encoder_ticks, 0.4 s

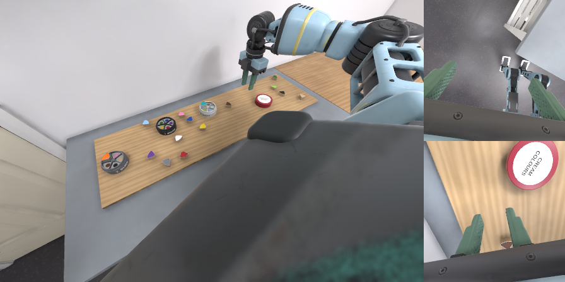R joints 139 80 -112 86 -86 87 -72, 466 -574 886, 0 1 -100, -97 22 0, 35. L joints 6 114 39 132 115 -85 53, 360 318 998, -1 0 -100, 0 -100 0, 110. Torso joints 361. Base. Head -46 54. Camera 181 -52 1252, 41 -42 -81, -72 -70 0
3634,2956,773,3026,1068,3036,1232,35,2120,3345,2492,3546,3358,1082,2654,110,361,0,0,2048,1527,2666

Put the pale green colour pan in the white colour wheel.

3606,3011,806,2851,1049,3055,1222,35,2120,3345,2492,3545,3358,1082,2654,110,361,0,0,2048,1527,2666
